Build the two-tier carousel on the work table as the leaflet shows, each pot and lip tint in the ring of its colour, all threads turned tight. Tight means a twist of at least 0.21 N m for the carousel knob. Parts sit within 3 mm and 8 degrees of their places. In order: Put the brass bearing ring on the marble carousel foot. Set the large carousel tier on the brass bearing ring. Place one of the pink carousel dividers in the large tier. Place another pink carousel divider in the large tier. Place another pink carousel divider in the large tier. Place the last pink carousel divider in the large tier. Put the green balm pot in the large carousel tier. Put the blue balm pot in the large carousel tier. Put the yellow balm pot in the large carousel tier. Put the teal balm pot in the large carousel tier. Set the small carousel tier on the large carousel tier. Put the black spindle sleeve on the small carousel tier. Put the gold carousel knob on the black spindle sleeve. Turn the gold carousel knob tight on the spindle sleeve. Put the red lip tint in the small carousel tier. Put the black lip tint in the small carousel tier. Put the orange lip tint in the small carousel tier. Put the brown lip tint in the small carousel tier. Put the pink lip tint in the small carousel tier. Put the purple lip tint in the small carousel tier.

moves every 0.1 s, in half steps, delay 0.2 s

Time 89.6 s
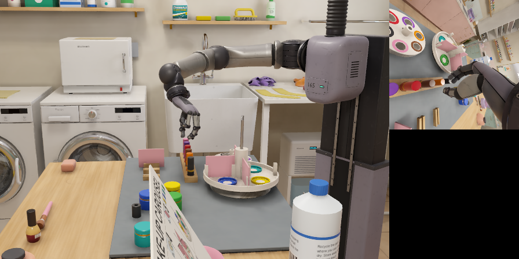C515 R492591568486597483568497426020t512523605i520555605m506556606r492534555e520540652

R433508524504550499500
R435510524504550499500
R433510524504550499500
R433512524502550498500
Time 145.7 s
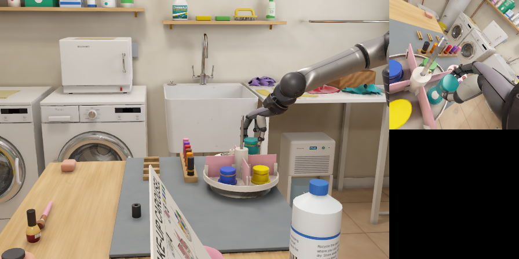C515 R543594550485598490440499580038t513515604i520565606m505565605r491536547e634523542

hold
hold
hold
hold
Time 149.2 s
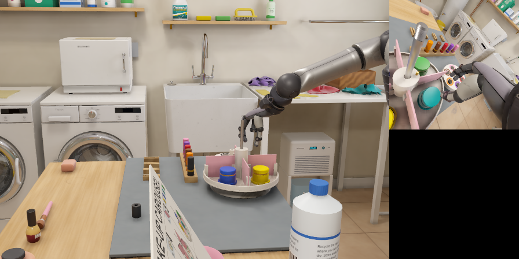C515 R538592563488599491440500580036t513516605i520564605m505564605r492534555e630522543

R459518613506500495500t500506499i500496500m500496500r500500499
R464528596506500495500t500499500i500499500m500500501r500500501
R475540567t500499500m500501500
R486542538r500500501
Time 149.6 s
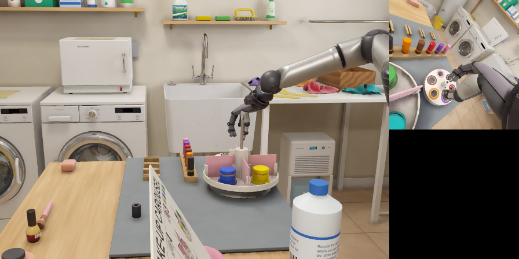C515 R533594580491599493440500580029t513519604i520561605m505561605r491534555e619523545

R493532515
Rt500499500
hold
R500500498
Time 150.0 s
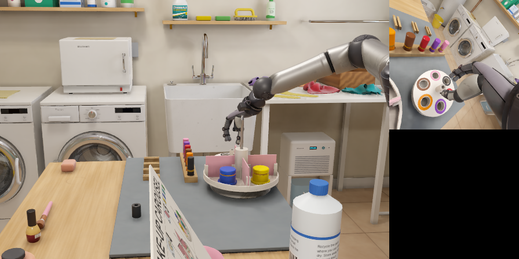C515 R531600585491599494440500580033t513517605i520562605m505563605r491533556e615526546

hold
hold
R500512498
R500528496t500501500i500499500
R500540496t500505499i500497499m500498499r500500499
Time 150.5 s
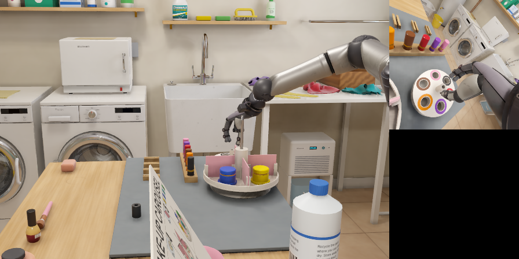C515 R531601585491599494440500580034t513516605i520562605m505563605r491533556e615526546

R500544498t500504500i500496500m500497500r500501500
R500538498t500505500i500495500m500495500
R500530498
R500518498t500501500i501500500m500500501
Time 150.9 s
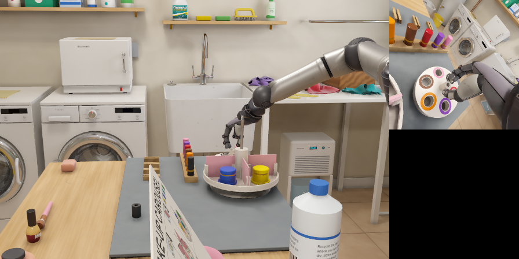C515 R531607585491599494440500580026t513520604i520558605m505560605r491534556e612528546

Rt500505499i500498499m500498499r500500499
Rt500501500i500499500m500498500r500499500
R500500496t500503499i500498500r500499499
Rt500501501m500498501r500499500
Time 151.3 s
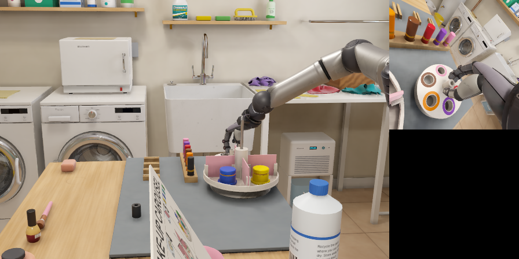C515 R531609585491599494440500580020t513524604i520555605m505557605r491534555e611529546

Rt500503500i500496500m500495500
Ri500496500m500495500
Rt500504500i500496500m500494500
Rt500499500i500495500m500495500
Rt500501500i500499500m500499500
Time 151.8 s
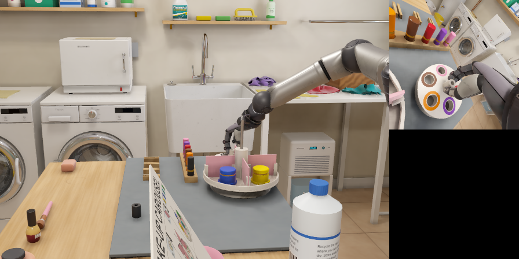C515 R531610585491599494440500580015t513525604i520552605m505553605r491533555e611529546

Rt500506498i499498499m500498498r500501499
Rt501512496i499497498m500496497r500500498
Rt501514496i499495498m500494497r500500497
R500496498t501512496
R500484498r500500498
R500468498r500500498
R500440496t501511497r500500498
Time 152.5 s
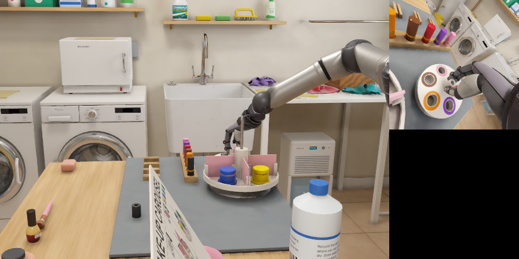C515 R531609585491599494440500580012t513527604i520551605m506551605r491533552e611529546

R501414494500498500500
R501390492500496500500r500501498
R503372486500492500500
R502364478500486500500
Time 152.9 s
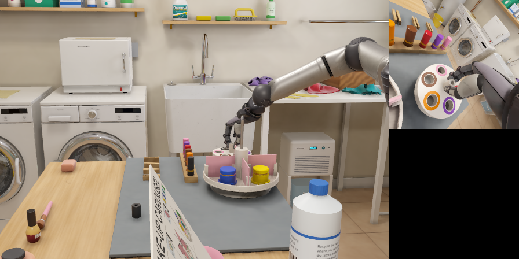C515 R531600584491599494440500580012t513527604i520551605m506551605r491534550e616526546

R501360470500480500500i499494498r500501498
R500364460500472500500
R501368452500464500500
R502382441500458500500
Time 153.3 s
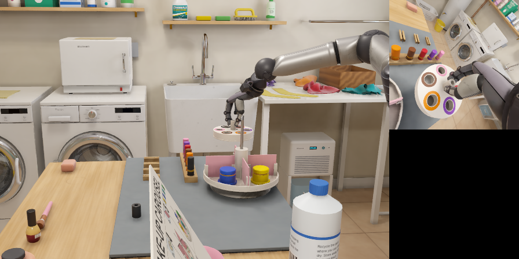C515 R531579581492599493434500575012t513527604i520551605m506551605r491535548e622521544

R504396437500454500500
R503414433500452500500
R503430431500450500500
R501446432500450500500
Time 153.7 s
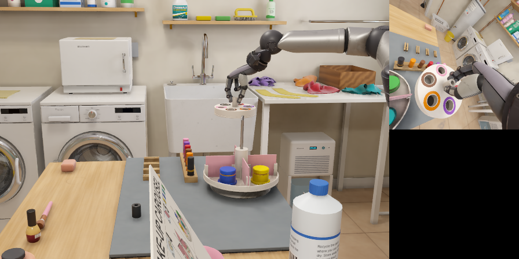C515 R531559572494599491417500555012t513527604i520551605m506551605r491535547e627520543

R501458432500450500500
R501466432500450500500
R501474430500450500500
R501482432500450500500
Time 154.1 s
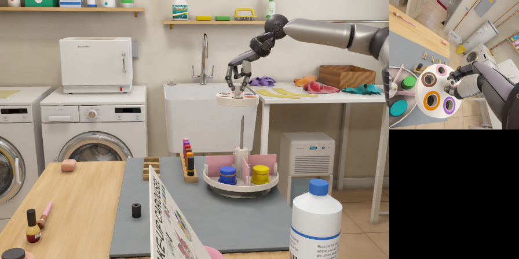C515 R532553562496599490406500534012t513527604i520551605m506551605r491535547e628522543

R501490432500450500500
R501496432500450500500
R501500432500452500500
R503506431500452498500
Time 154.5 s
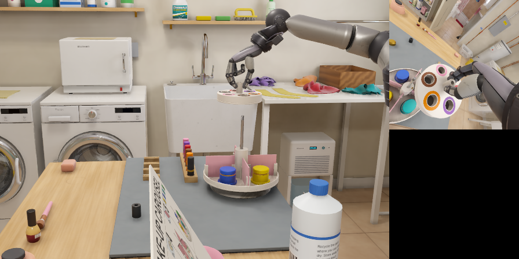C515 R532550552499599490400500507012t513527604i520551605m506551605r491535547e627525544

R503514431500452498500
R502522443500460498500
R500526458500470500500
R499522474
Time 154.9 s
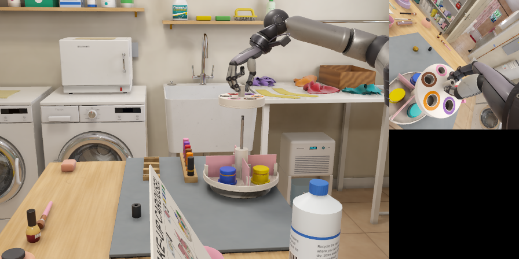C515 R533552541502599490402500480012t513527604i520551605m506551605r491535547e625527545

hold
R501504492
hold
hold
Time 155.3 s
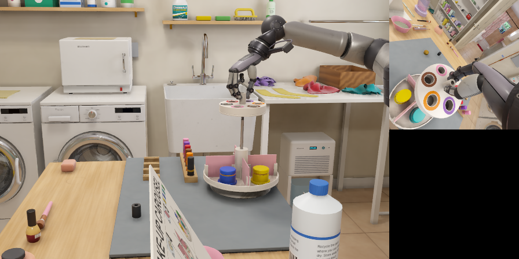C515 R532555537503599490404500470012t513527604i520551605m506551605r491535547e625528545

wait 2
R500502498
R502508498502500502500
R502512498
R502514496
